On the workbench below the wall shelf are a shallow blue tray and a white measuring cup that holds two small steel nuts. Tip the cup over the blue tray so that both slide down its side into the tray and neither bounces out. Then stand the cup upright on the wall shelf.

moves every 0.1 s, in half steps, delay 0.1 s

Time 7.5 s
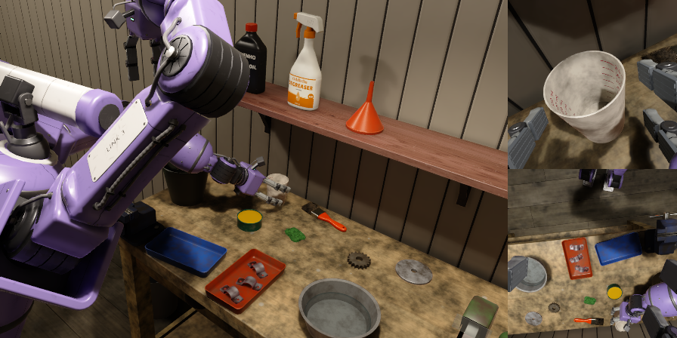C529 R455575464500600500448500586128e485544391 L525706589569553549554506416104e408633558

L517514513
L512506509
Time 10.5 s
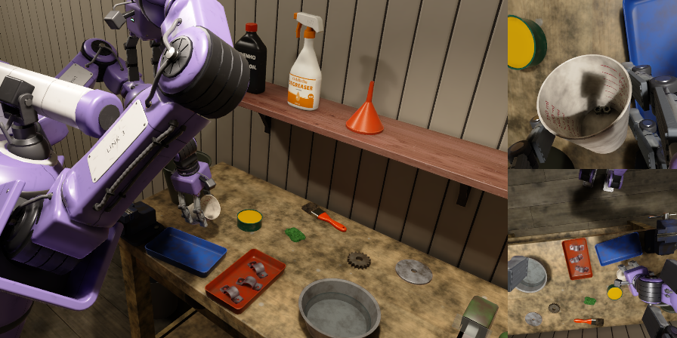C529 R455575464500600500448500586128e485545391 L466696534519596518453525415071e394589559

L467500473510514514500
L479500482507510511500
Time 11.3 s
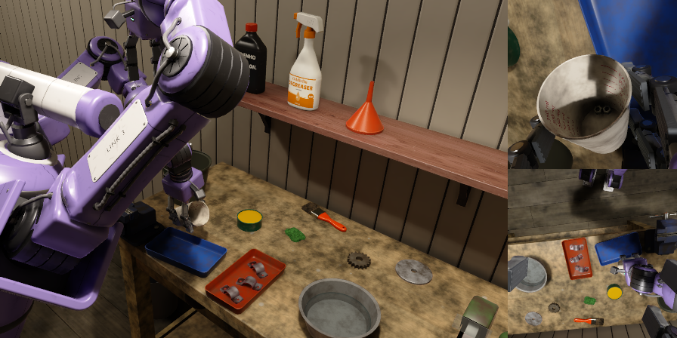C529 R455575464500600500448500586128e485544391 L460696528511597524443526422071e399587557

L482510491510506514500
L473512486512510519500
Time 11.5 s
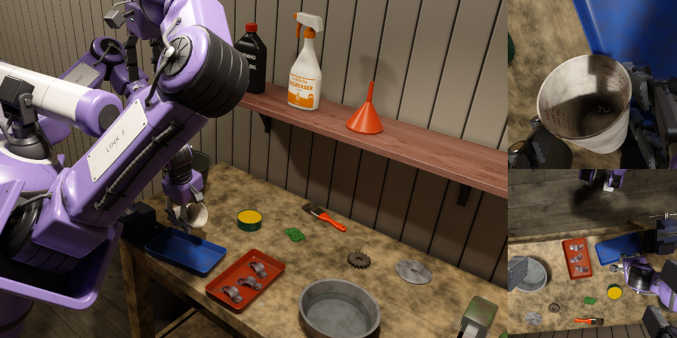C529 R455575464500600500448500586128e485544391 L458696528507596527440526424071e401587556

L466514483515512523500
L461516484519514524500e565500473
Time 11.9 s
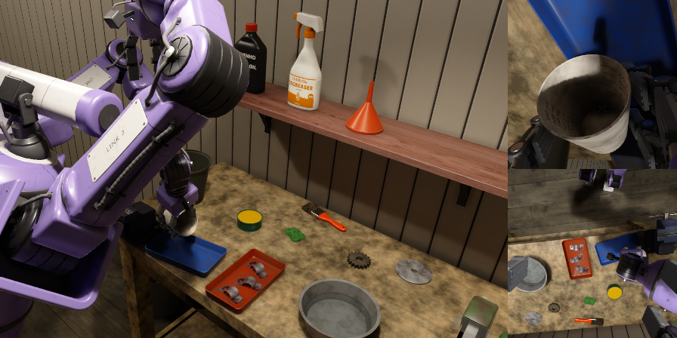C529 R455575464500600500448500586128e485544391 L451699525496593537431524432071e413587552

L483516494523506523500
L494514498520502520500
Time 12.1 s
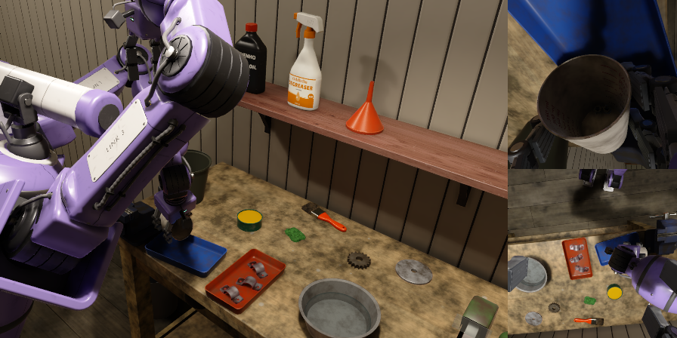C529 R455575464500600500448500586128e485544391 L448701523487587547425522438071e421589548

L498512499519500518500
L499512502518500515500
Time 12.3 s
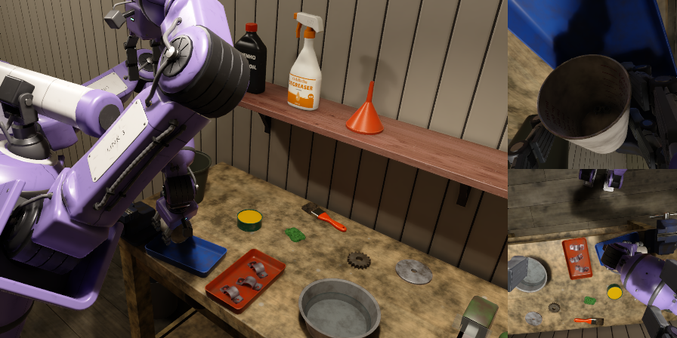C529 R455575464500600500448500586128e485544391 L448703523481582553423522440071e429591543

L499510502517500513500
L499506502515500512500
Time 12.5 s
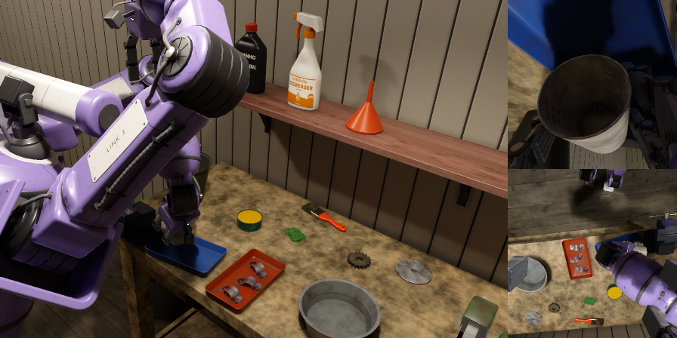C529 R455575464500600500448500586128e485544391 L447704523477577559422521441071e435594539

L498506499514500514500
L498506499514500514500
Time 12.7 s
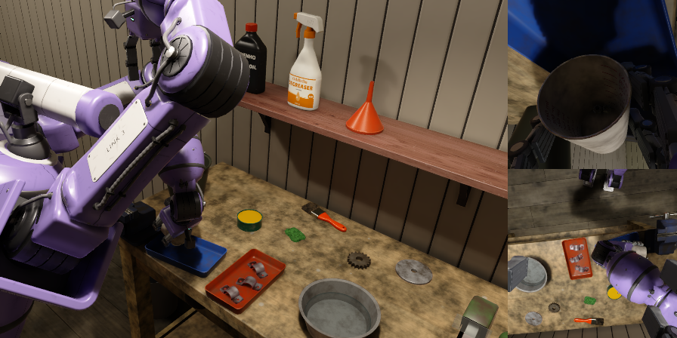C529 R455575464500600500448500586128e485544391 L447705523473573563421521443071e439596536

L500502500515500512500
L500500500515500512500
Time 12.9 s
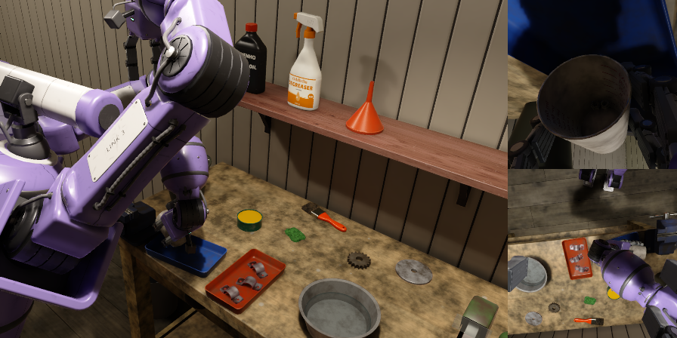C529 R455575464500600500448500586128e485544391 L447705523470568567420520444071e443599533

L500500500514500514500
L499498502516500514500
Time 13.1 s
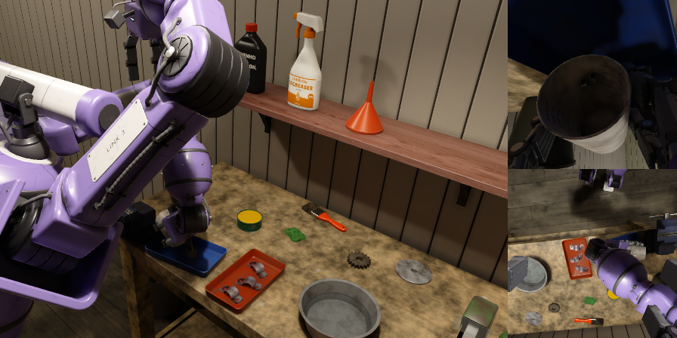C529 R455575464500600500448500586128e485544391 L447705523466562571419519445071e446601530

L499494502518500515500
L500492500518500515500
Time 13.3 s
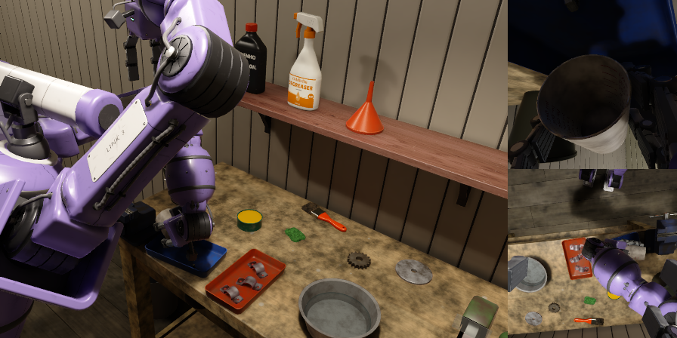C529 R455575464500600500448500586128e485544391 L447705524463556574418518446071e449603527

L500490500518500515500e526518463
L500488500518500515500
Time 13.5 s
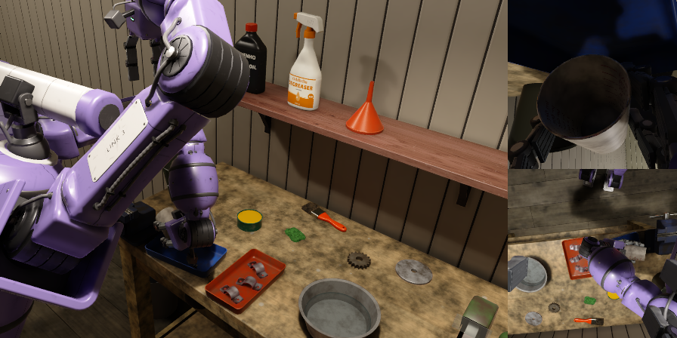C529 R455575464500600500448500586128e485544391 L447704524461550577417517447071e452606523

L500490500513500511500
L497494501508500507500
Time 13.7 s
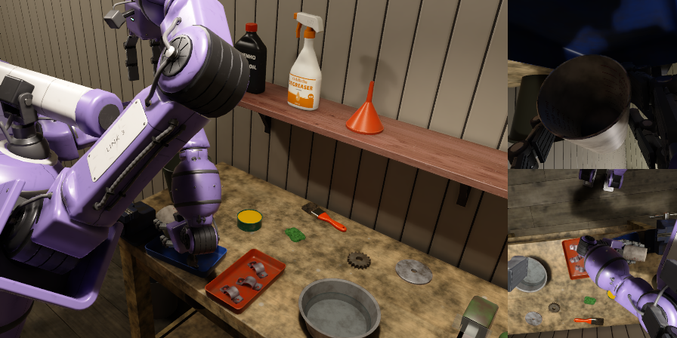C529 R455575464500600500448500586128e485544391 L447703523457541581416516448071e455608519

L499496502505502504500
hold
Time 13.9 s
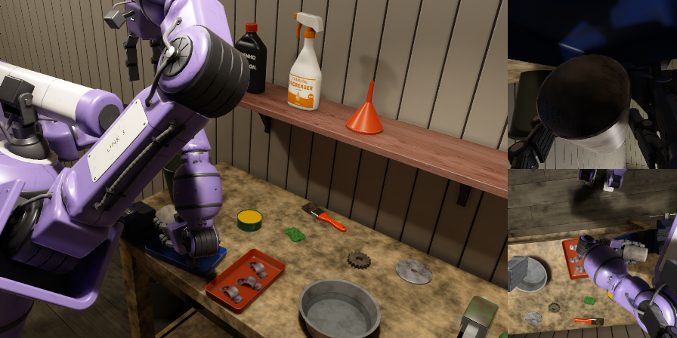C529 R455575464500600500448500586128e485544391 L447702524457538582416515448071e456609518

L501500498500500500500
hold
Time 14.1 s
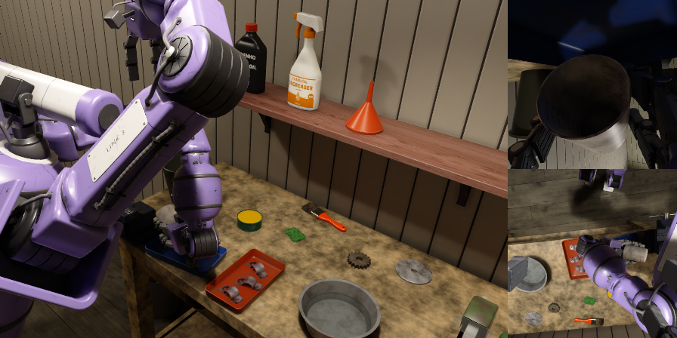C529 R455575464500600500448500586128e485544391 L447702524457537582415515449071e456609517

L500498500
L502486501498498493500
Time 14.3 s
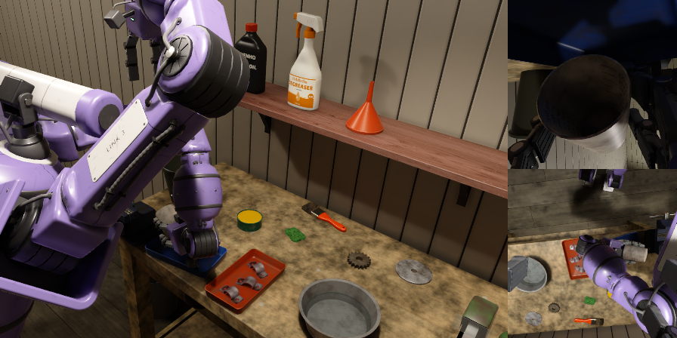C529 R455575464500600500448500586128e485544391 L447702524457537582415515449071e456609517

L504472499497494484500
L509454499496490477500
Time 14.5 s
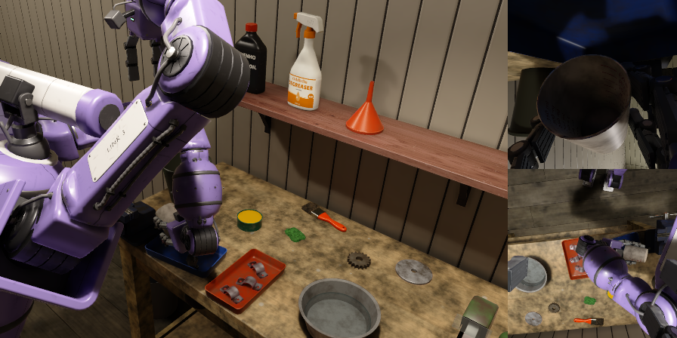C529 R455575464500600500448500586128e485544391 L447700524458540581417518448071e455608518

L515440499494488470500
L529422498492488463500e454406532
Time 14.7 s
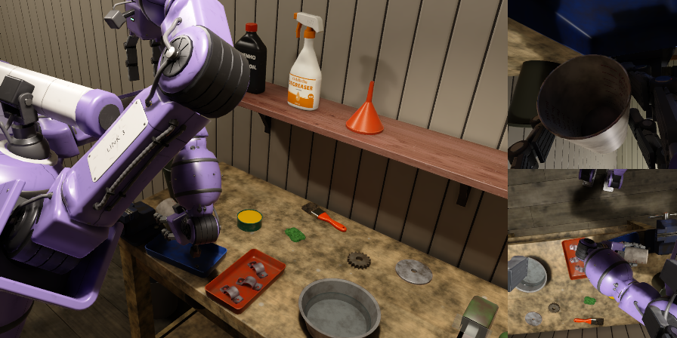C529 R455575464500600500448500586128e485544391 L448694523459545579421525444071e453602521

L540408500492486459500e445398529
L551404500492484459500e440402523
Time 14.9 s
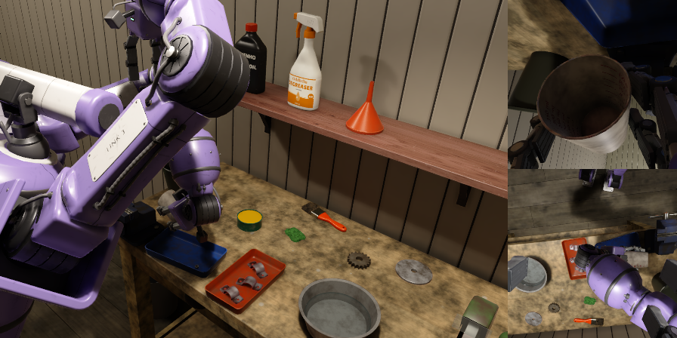C529 R455575464500600500448500586128e485544391 L451688523461552576426532441071e448592524

L558406500492484459500
L562408499493486461500
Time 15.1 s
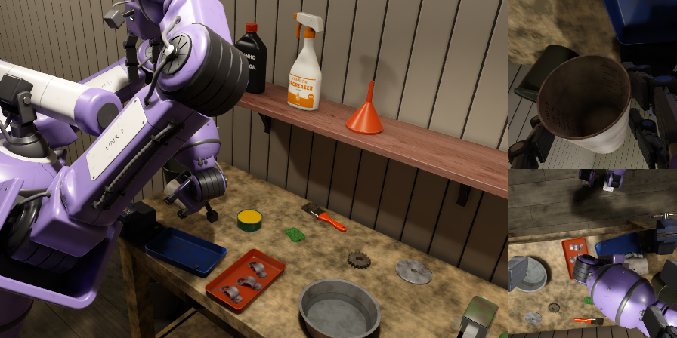C529 R455576464500600500448500586128e484544391 L458675523467563571438543434071e441580527

L570404502493486461500
L570412502493488461500
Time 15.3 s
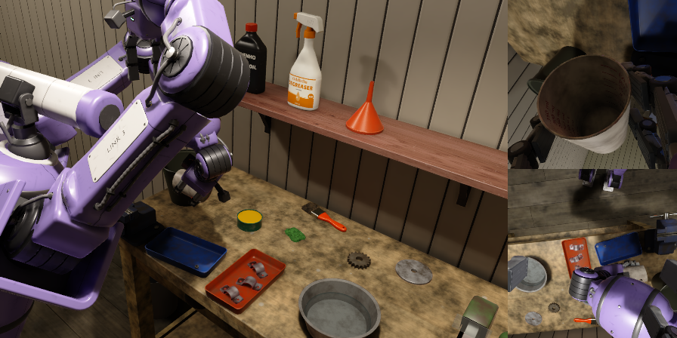C529 R455575464500600500448500586128e485545391 L465664523474569567449549429071e434573529

L571414503495488462500e461456501
L575416504495488462500e470462495
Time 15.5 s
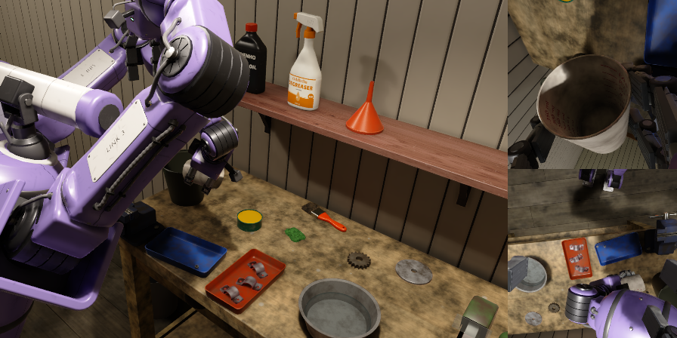C529 R455575464500600500448500586128e485544391 L473654523481575564461554426071e429568531

L579416506493488461500e474470497
L580420508493488461500e481476495
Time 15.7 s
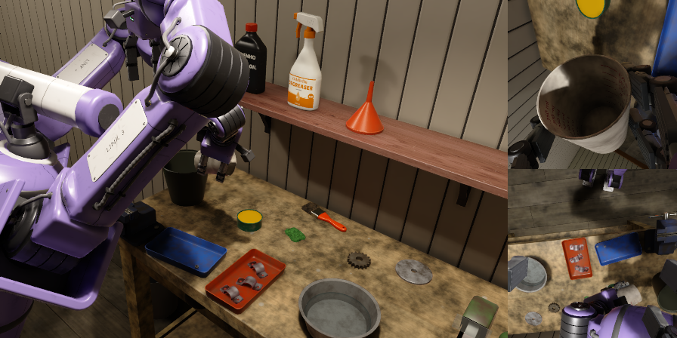C529 R455575464500600500448500586128e485544391 L479647524487577562470556423071e426563530

L581420511493486461500
L585422512494486459500
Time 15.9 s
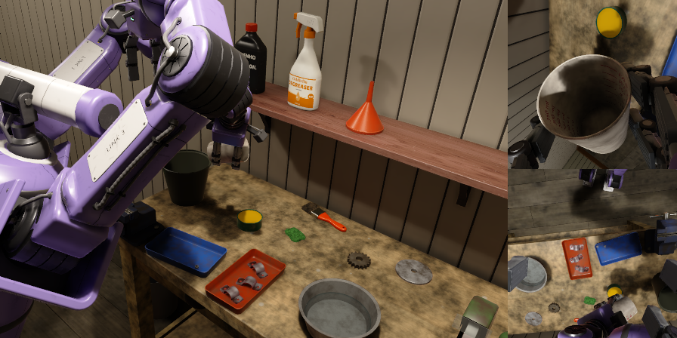C529 R455575464500600500448500586128e485544391 L491636525497581558485558420071e423560530

L587426513494486457500
L591428514493488455500e498490493
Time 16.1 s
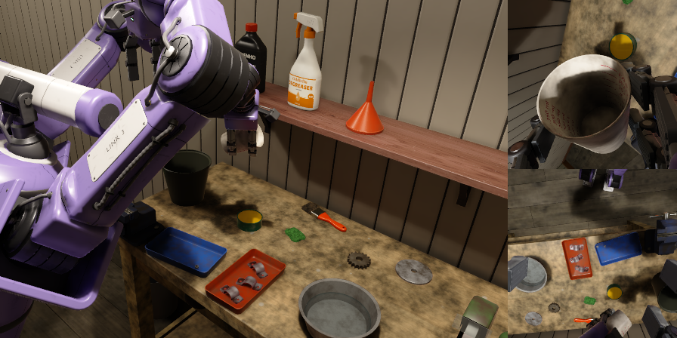C529 R455575464500600500448500586128e485544391 L500627526507582556499556417071e422559529

L592432517491486454500e501492492
L592436521492484452500e504500495
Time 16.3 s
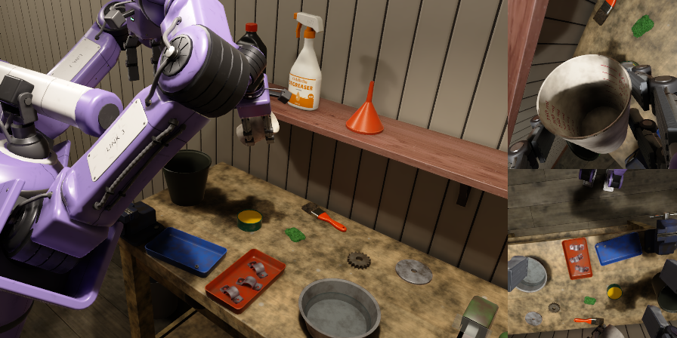C529 R455575464500600500448500586128e485544391 L510619528518582554513553416071e422558529

L594444524491484450500e507506498
L590452527491484448500e506508502
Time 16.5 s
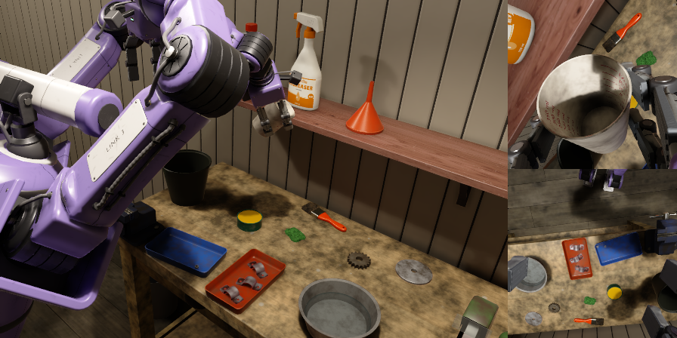C529 R455575464500600500448500586128e485544391 L520612530529580553527546415071e423558528

L587460530492484446500e508510503
L584472531492484446500
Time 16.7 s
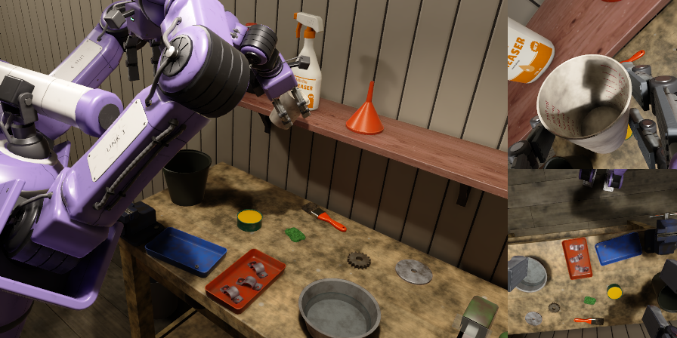C529 R455575464500600500448500586128e485544391 L530607533540575552541536416071e424559527

L583480535491484448500
L579494540493486455500
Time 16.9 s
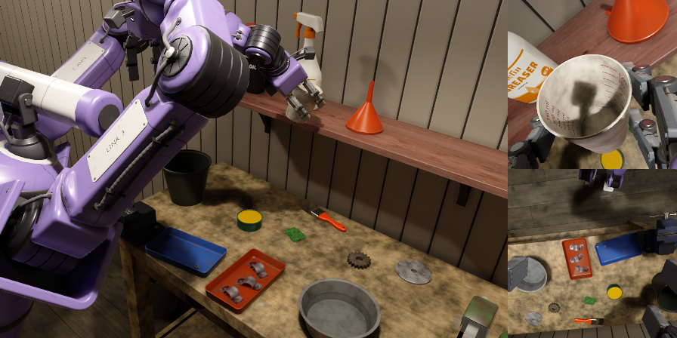C529 R455575464500600500448500586128e485545391 L539604537551568552553523418071e426561528

L574510542496490464500
L562522540497494478500e529530496
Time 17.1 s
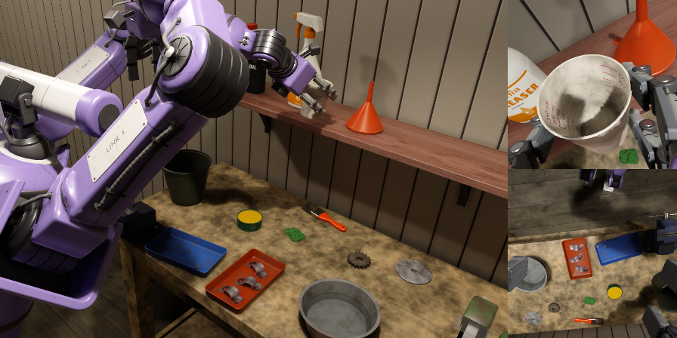C529 R455575464500600500448500586128e485544391 L547603541558561554560512421071e428564528

L546528532498498489500
L530528524
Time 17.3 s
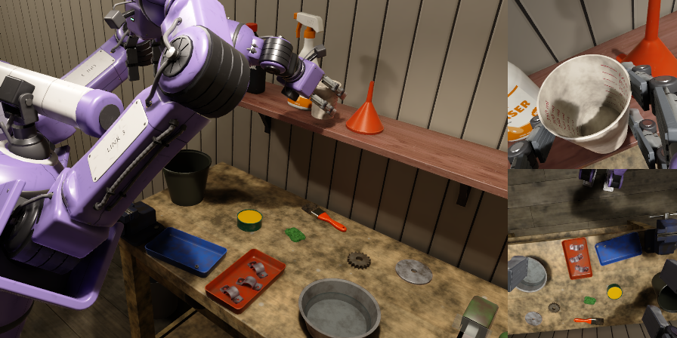C529 R455575464500600500448500586128e485544391 L554605546561558554562507422071e432567528

L520526516501500498500
L510514508
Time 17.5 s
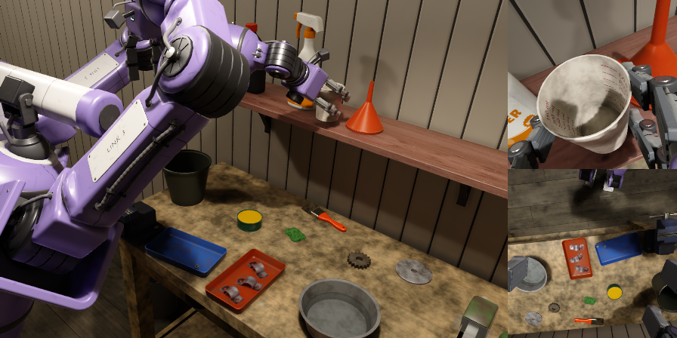C529 R455575464500600500448500586128e485544391 L557608548562557554562506422071e434570527

hold
hold
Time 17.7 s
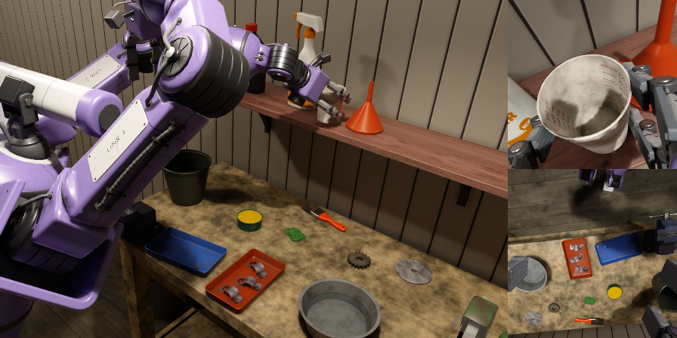C529 R455575464500600500448500586128e485544391 L558609549562557554562506422071e436572527

hold
L500502500
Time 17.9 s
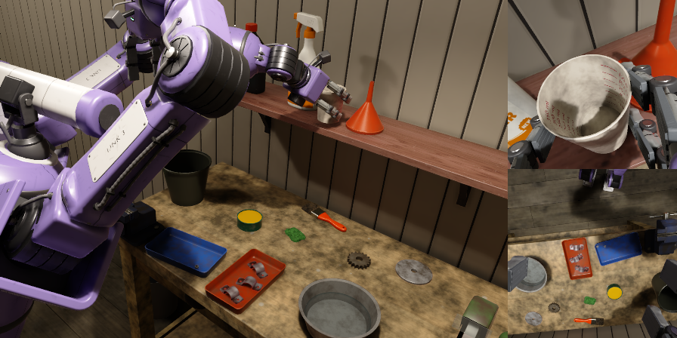C529 R455575464500600500448500586128e485544391 L557609548562557554562506422071e436571527

L500506500
L500510500
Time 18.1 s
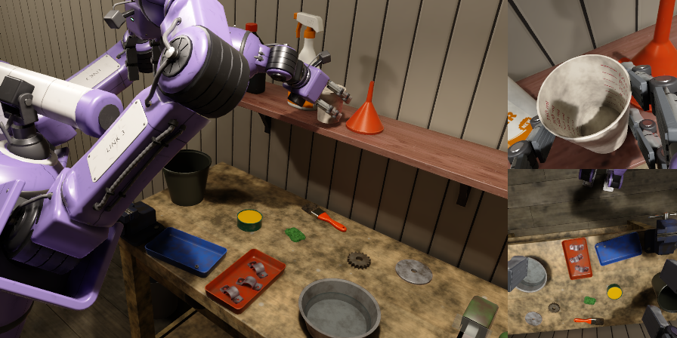C529 R455575464500600500448500586128e485544391 L557609548562557554562506422071e436572527

L500510500
L500510500
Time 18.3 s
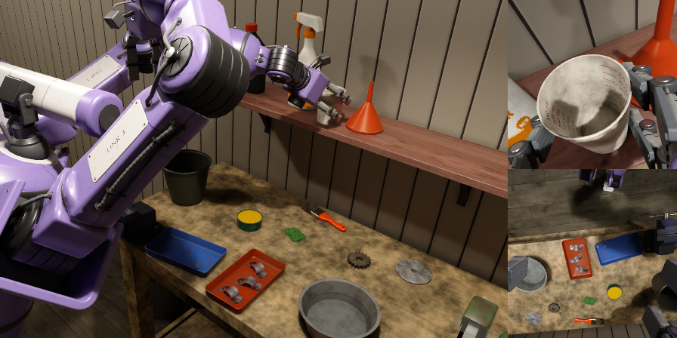C529 R455575464500600500448500586128e485545391 L558611548562557554562506422071e436572528

L500510500
L500512500
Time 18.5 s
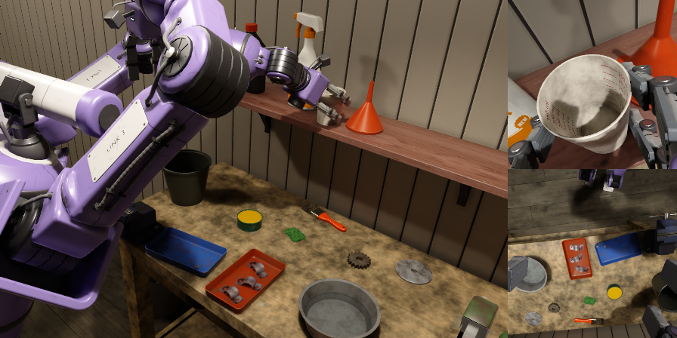C529 R455575464500600500448500586128e485544391 L558611548562557554562506422071e436572528

L500500500
hold
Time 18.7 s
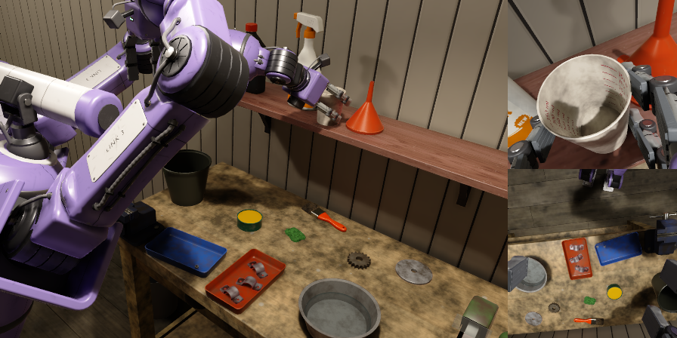C529 R454575464500600500448500586128e485544391 L557611548562557554562506422071e436572528

hold
hold
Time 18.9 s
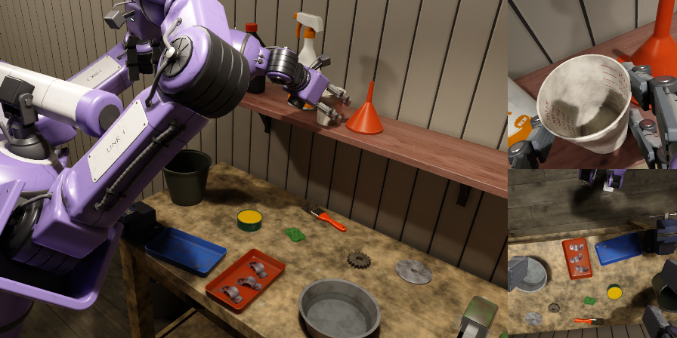C529 R455575464500600500448500586128e485545391 L558611548562557554562506422071e436572528

hold
hold
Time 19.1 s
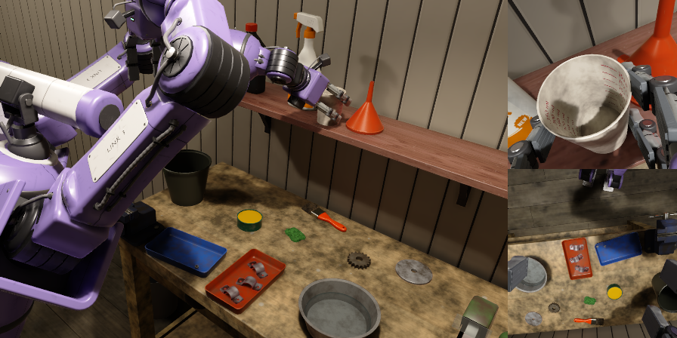C529 R455575464500600500448500586128e485545391 L557611548562557554562506422071e436572528

L500500500500500500522
hold
hold
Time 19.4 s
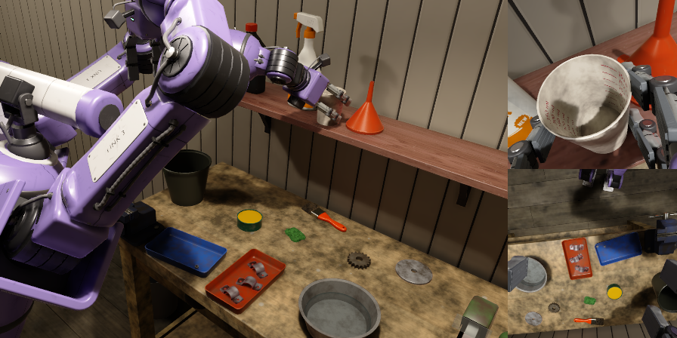C529 R455575464500600500448500586128e485544391 L557611548562557554562506422071e436572528

L500500500
hold
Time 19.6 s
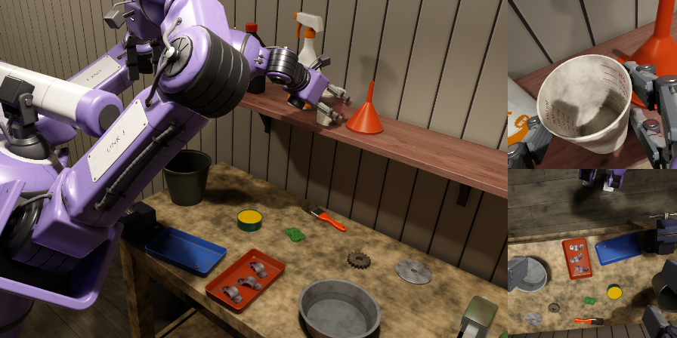C529 R455575464500600500448500586128e485544391 L557611548562557554562506422084e436572528

hold
L500500500500500500535
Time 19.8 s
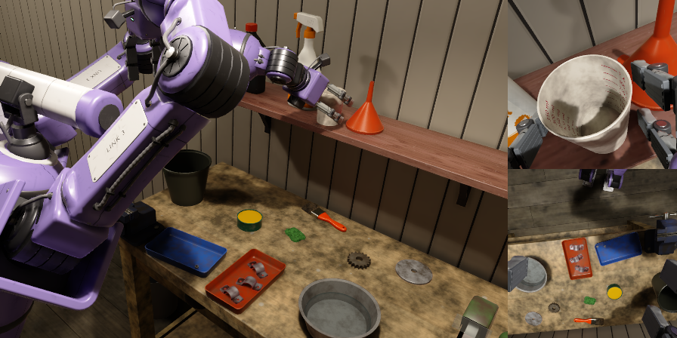C529 R455575464500600500448500586128e485544391 L557611548562557554562506422093e436572528

L490498492
L477494481
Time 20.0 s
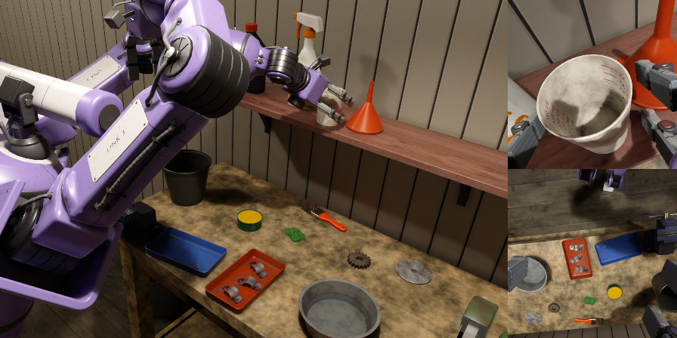C529 R455575464500600500448500586128e485544391 L557611548562557554562506422107e436572528

L459486466
L448482455
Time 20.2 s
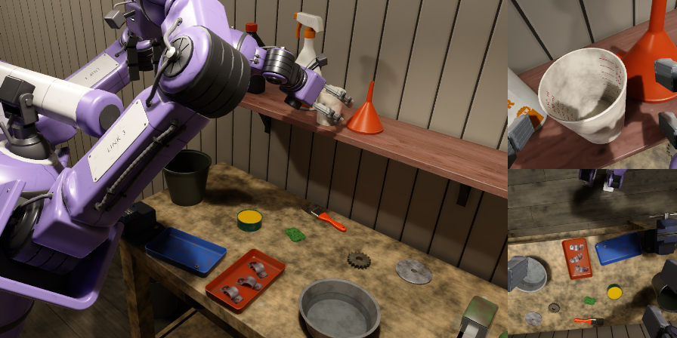C529 R455575464500600500448500586128e485545391 L554610545562557554562506422128e434571529

L444482450e464464506
L447484453e465466502
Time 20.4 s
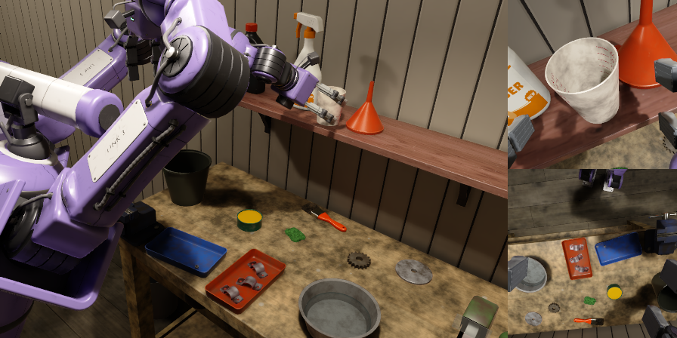C529 R455575464500600500448500586128e485545391 L548608540563556554562506422128e430568530

L458488463
L471494474
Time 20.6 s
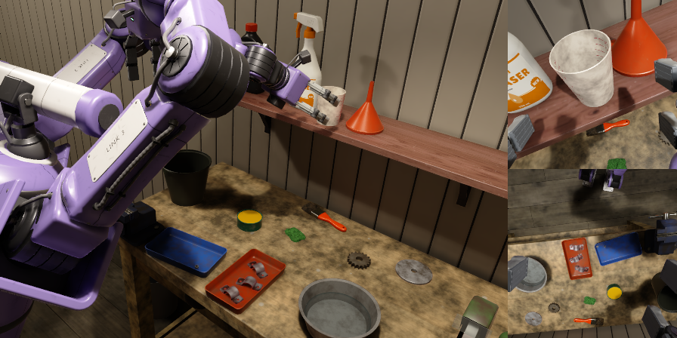C529 R455575464500600500448500586128e485544391 L542606535563556554562506422128e425563531

L487494489
L497500497
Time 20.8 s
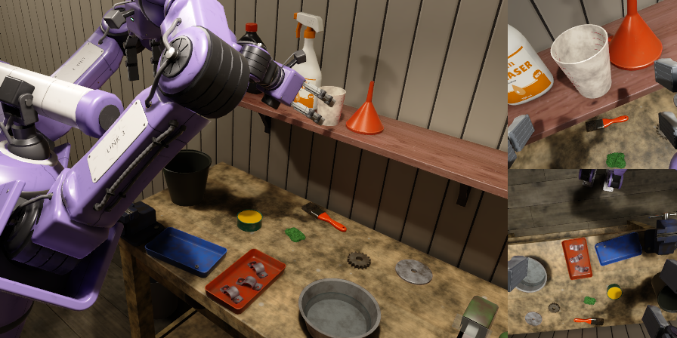C529 R455575464500600500448500586128e485545391 L540606533563556554562506422128e423562531

hold
hold
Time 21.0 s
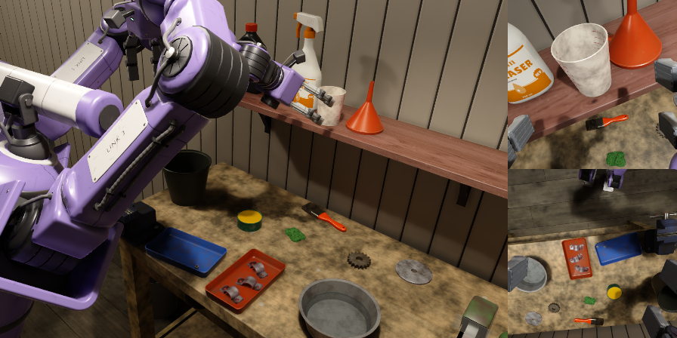C529 R455575464500600500448500586128e485545391 L540606533562557554562506422128e423562531

hold
hold
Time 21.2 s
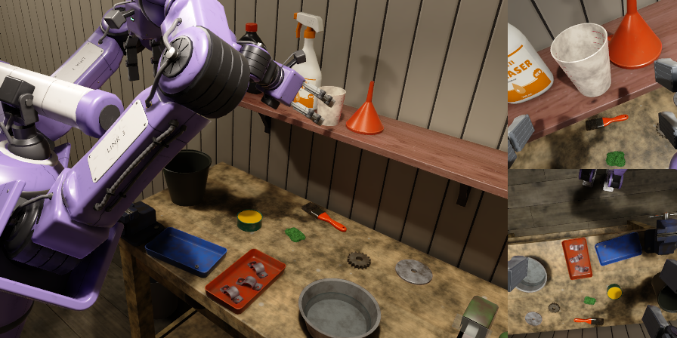C529 R455575464500600500448500586128e485545391 L540606533562557554562506422128e423562531

hold
L500500500
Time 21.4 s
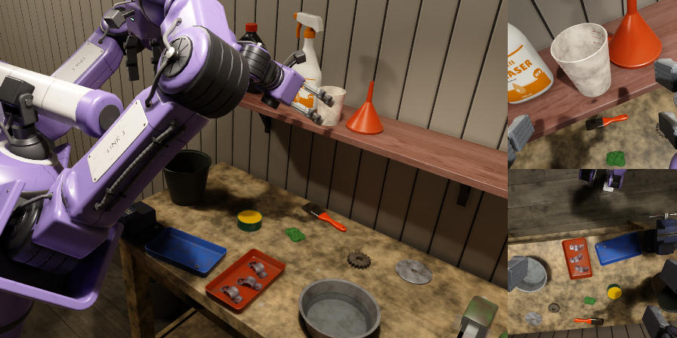C529 R455575464500600500448500586128e485545391 L540606533562557554562506422128e423562531

hold
hold
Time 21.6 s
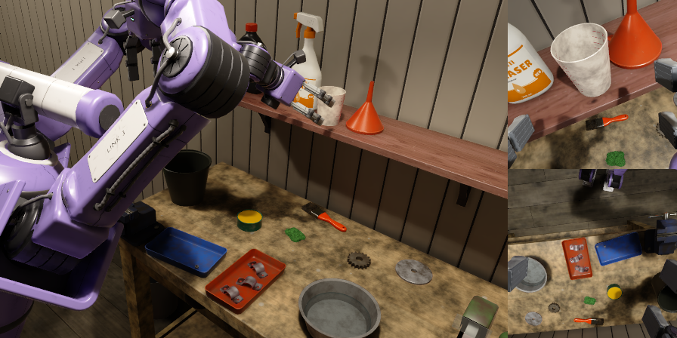C529 R455575464500600500448500586128e485545391 L540606533562557554562506422128e423562531

hold
hold
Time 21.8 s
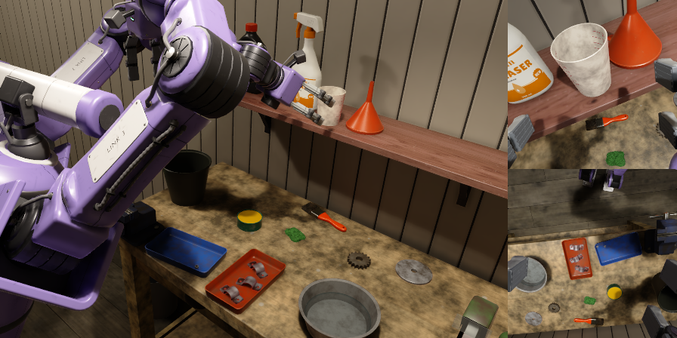C529 R455575464500600500448500586128e485545391 L540606533562557554562506422128e423562531

done
